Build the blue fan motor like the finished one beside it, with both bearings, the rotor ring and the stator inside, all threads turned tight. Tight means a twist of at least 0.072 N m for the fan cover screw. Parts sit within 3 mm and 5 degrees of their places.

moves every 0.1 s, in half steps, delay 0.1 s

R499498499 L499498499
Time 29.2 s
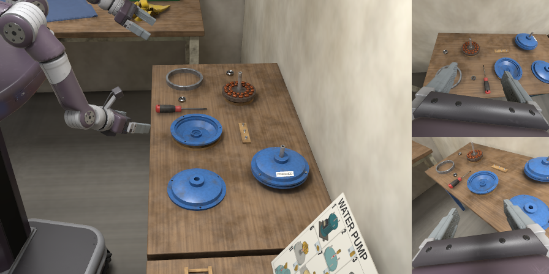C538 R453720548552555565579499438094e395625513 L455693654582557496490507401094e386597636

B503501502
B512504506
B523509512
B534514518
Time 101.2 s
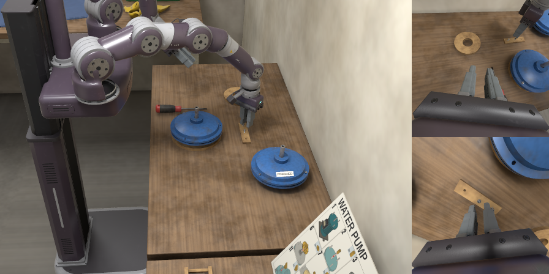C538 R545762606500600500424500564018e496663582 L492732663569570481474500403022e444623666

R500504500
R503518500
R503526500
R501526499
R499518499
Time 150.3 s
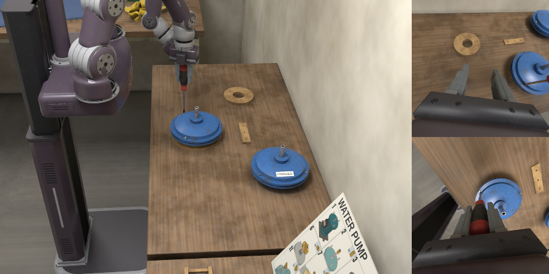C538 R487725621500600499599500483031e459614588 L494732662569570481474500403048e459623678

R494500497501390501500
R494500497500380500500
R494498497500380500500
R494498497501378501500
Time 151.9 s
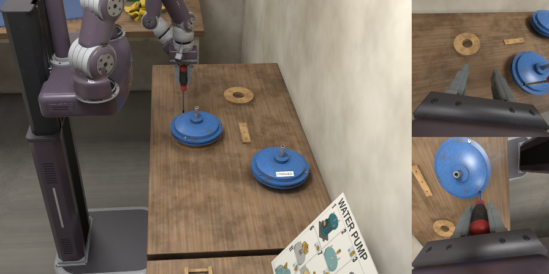C538 R486725619500600499400500495031e459613587 L494732662569570481474500403048e459623678

R501498499501378501500
R503498500500380500500
R501498501500388500500
R500502500500428500500
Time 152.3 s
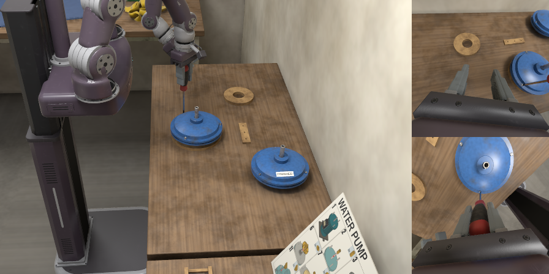C538 R488725619500600500450499414031e460613587 L494732662569570481474500403048e459623678

R499504499501482499500
R496504496501544499500
R496502496500592500500
R496502496500618500500
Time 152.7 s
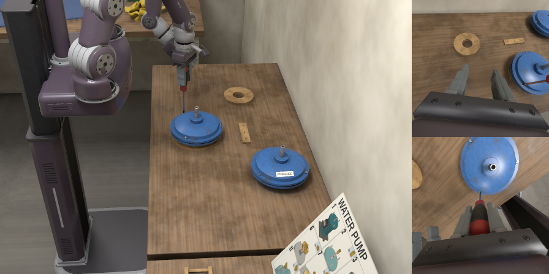C538 R487726619500600500449500414031e460613587 L494732662569570481474500403048e459623678

R494502497500624500500
R494502497500622500500
R493502499500622500500
R493502499500622500500
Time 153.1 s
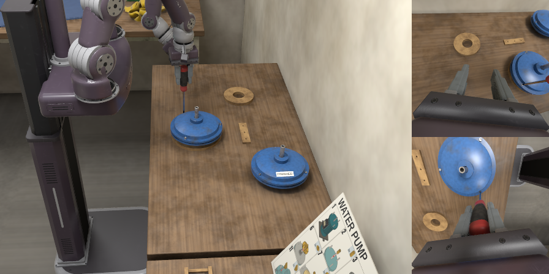C538 R487726619500600499401500485031e459613587 L494732662569570481474500403048e459623678

R494502500501622499500
R494502500503622500500
R496502502503624500500
R497502503501622501500
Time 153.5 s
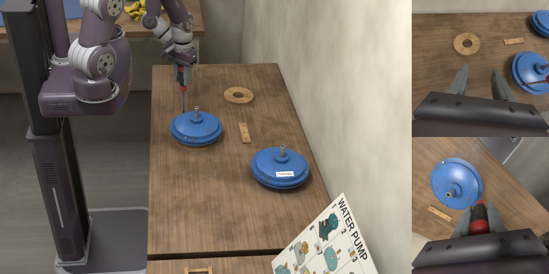C538 R486726619501600500426501567031e459613587 L494732662569570481474500403048e459623678

R499502504501622501500
R500502503501622499500
R499502501501622499500
R500502500501624499500
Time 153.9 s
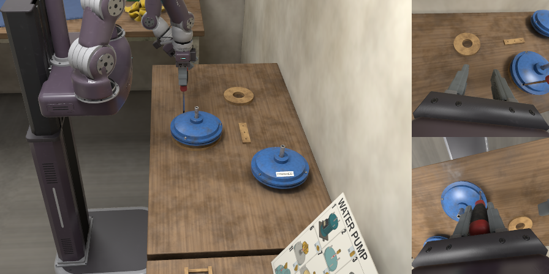C538 R486726620500600499504501600031e459613588 L494732662569570481474500403048e459623678

R501502501501624499500
R503502500501622499500
R503502500501622499500
R501502499501624499500
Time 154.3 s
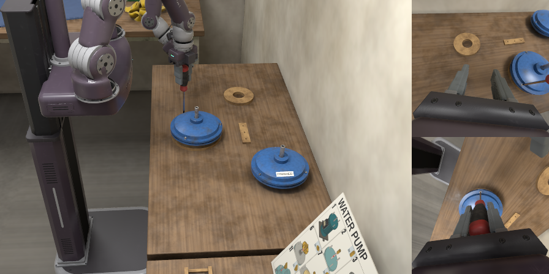C538 R486726621500600499580501560031e459614588 L494732662569570481474500403048e459623678

R501502499501616499500
R501502499501574499500
hold
hold
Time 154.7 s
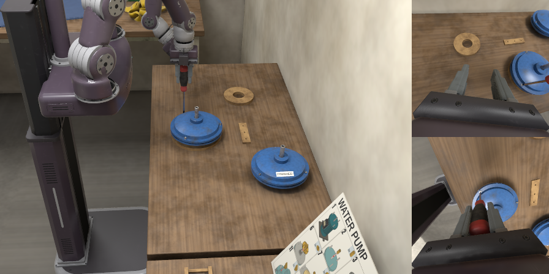C538 R487726621500600499600500499031e460614588 L494732662569570481474500403048e459623678

hold
R499502499501490499500
R499500499501480499500
R499494499503484500500
R500488497
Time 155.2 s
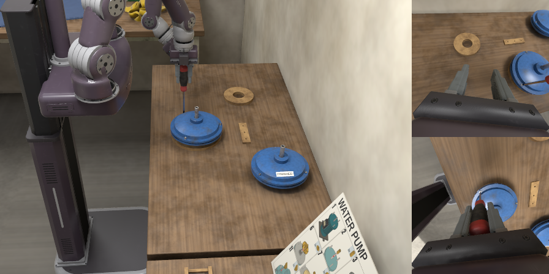C538 R487726621500600499600500506031e460614588 L494732662569570481474500403048e459623678

hold
R497494497
hold
hold
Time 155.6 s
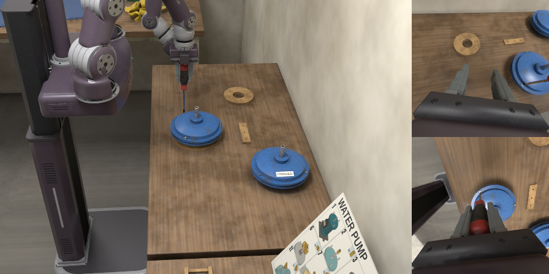C538 R487725621500600500600500509031e459613587 L494732662569570481474500403048e459623678

R497490497500474500500
R498480496500446500500
R500472494500420500500
R500470492500404500500
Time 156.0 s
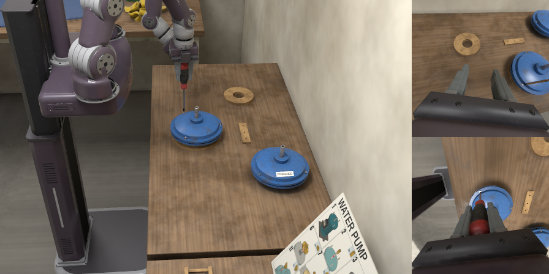C538 R487723621500600500598500521031e458612587 L494732662569570481474500403048e459623678

R500472486500394500500
R499476480500388500500
R501482476500388500500
R502484472500390500500
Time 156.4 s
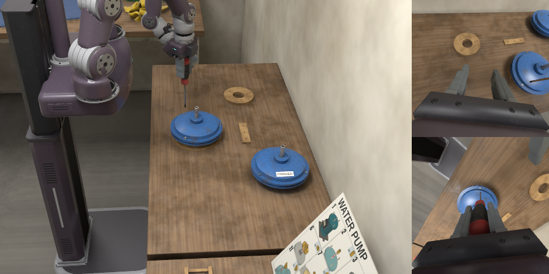C538 R487717618500600500551499586031e457608583 L494732662569570481474500403048e459623678

R502488469499390501500
R502490466499388501500
R503492465500390500500
R503494462500388500500
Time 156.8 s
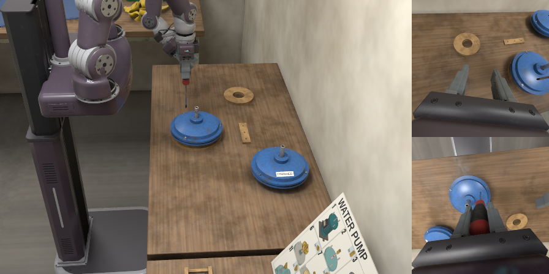C538 R488715612500600500473500596031e456605579 L494732662569570481474500403048e459623678

R502496460500390500500
R502496460500390500500
R503498459500388500500
R503498459500388500500
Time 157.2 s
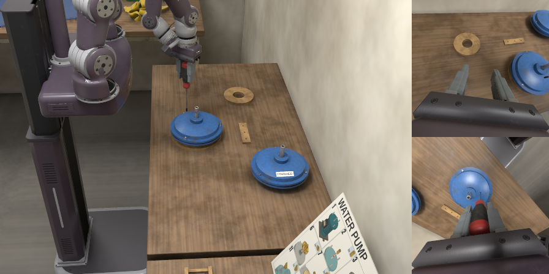C538 R489714604500600500411500546031e456603574 L494732662569570481474500403048e459623678

R503500459500388500500
R503500459500388500500
R503500459500388500500
R505498460500390500500
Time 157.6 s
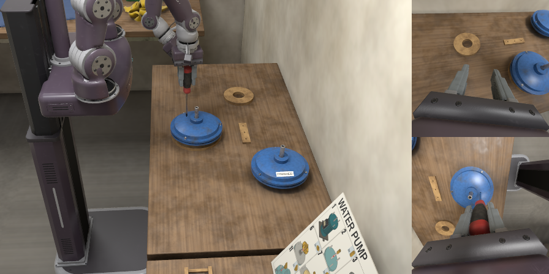C538 R491714597499600500403500477031e457602570 L494732662569570481474500403048e459623678

R503500462501388499500
R502502463501388499500
R501506470500388500500
R499512477500396500500
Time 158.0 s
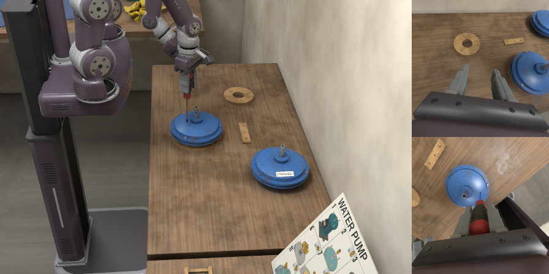C538 R492715588500600500459500409031e457601566 L494732662569570481474500403048e459623678

R500520486500426500500
R500524494500460500500
R499518499
R497506500501496499500
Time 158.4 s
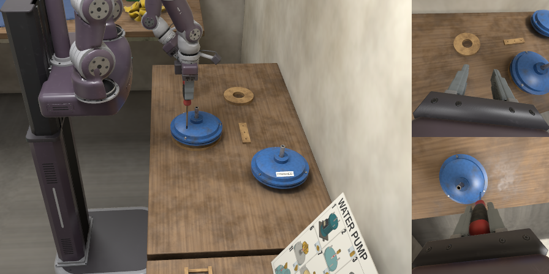C538 R492719585499600500513500401031e460603567 L494732662569570481474500403048e459623678

hold
R497496497500500500500
R497498497
R497500497
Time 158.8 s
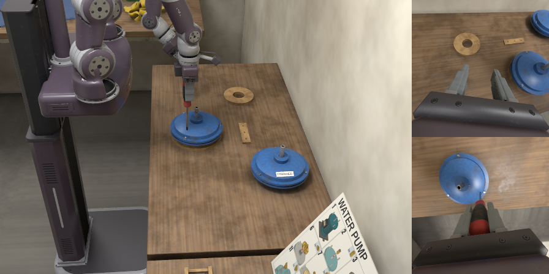C538 R492720586500600500515500401031e460604567 L494732662569570481474500403048e459623678

R494506489
R490512479e497508492 Le501500501
R488516478
R492516482
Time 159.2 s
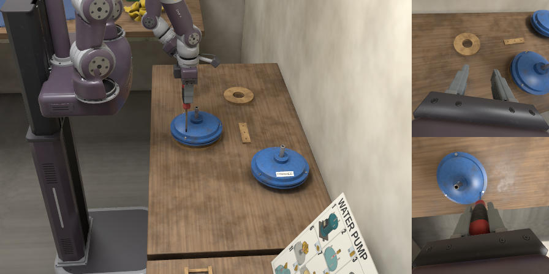C538 R491722584500600500515500401031e460605566 L494732662569570481474500403048e459623678

R495514490
R496512496 L499498499
R499506499
hold
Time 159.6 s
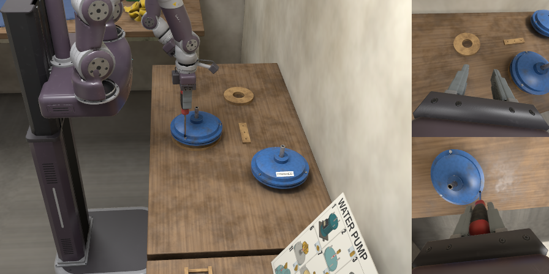C538 R491725581500600500515500401031e461606566 L494732662569570481474500403048e459623678

hold
R497502497
R497504497
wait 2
R497504497500548500500
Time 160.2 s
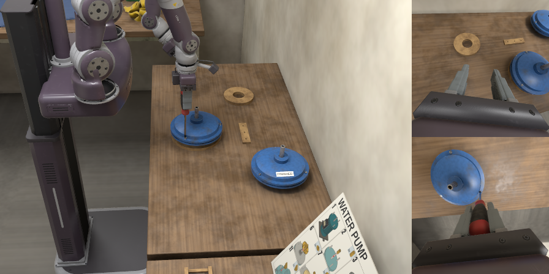C538 R491725581500600500515500401031e462607566 L494732662569570481474500403048e459623678

R497504494500596500500
R496504493500616500500
R494504495500620500500
R494504497499618501500
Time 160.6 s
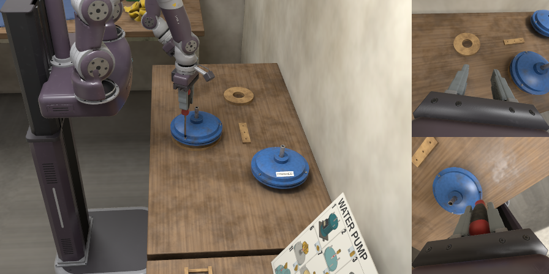C538 R490725581500600500452500412031e462606566 L494732662569570481474500403048e459623678

R494504497499620501500
R494504497500618500500
R494504497500620500500
R493504499500618500500
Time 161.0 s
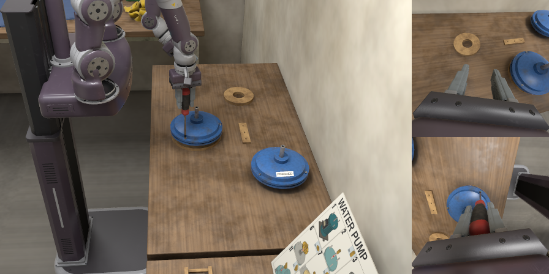C538 R490725580500600500402500480031e461606566 L494732662569570481474500403048e459623678

R494504500500618500500
R494504500500618500500
R496504502500620500500
R496504502500620500500
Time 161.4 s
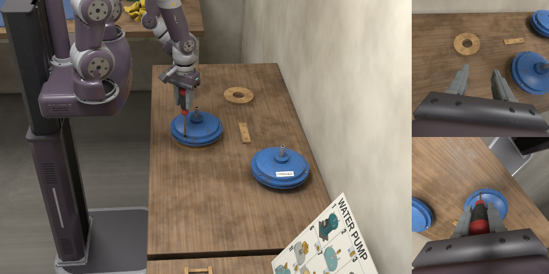C538 R489725581500600500422500562031e461606566 L494732662569570481474500403048e459623678

R497504500500618500500
R499504501500620500500
R499504501500618500500
R499504501500620500500
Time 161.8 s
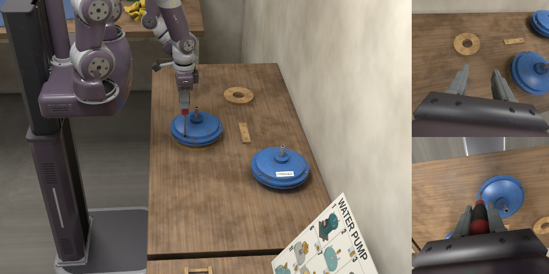C538 R489725582500600500496500600031e461606566 L494732662569570481474500403048e459623678

R500504500500620500500
R500504500500620500500
R501504499500622500500
R501504499500620500500
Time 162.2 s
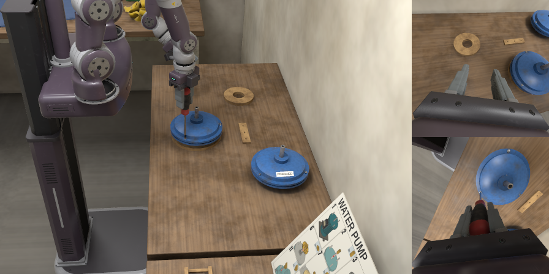C538 R489725582500600500567500575031e461606567 L494732662569570481474500403048e459623678

R501504499500618500500
R501504499499620499500
R503504497500620500500
R501504496500618500500
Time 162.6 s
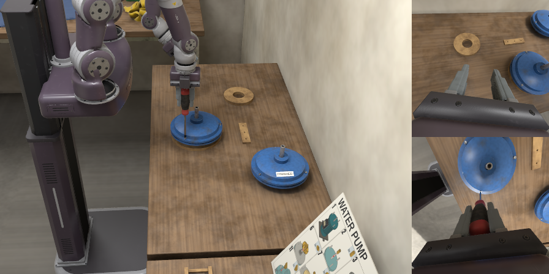C538 R490726583500600500599500486031e462606567 L494732662569570481474500403048e459623678

R501504496500612500500
R498504496500570500500
R498504496500528500500
hold
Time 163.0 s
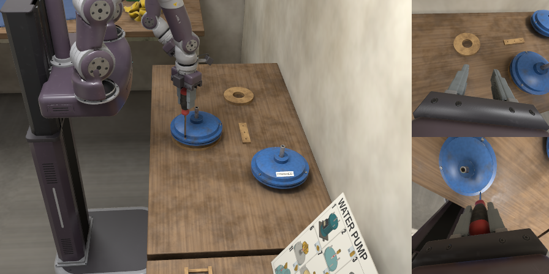C538 R490726582500600500572500431031e462607567 L494732662569570481474500403048e459623678

hold
R497498497500494500500
R496494499500482500500
R497492500500458500500
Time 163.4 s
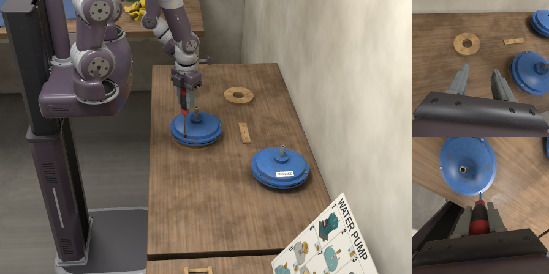C538 R490725582500600500574500432031e462606566 L494732662569570481474500403048e459623678

R497496500500432500500
R494498500500404500500
R494500500500388500500
R494500500501382501500
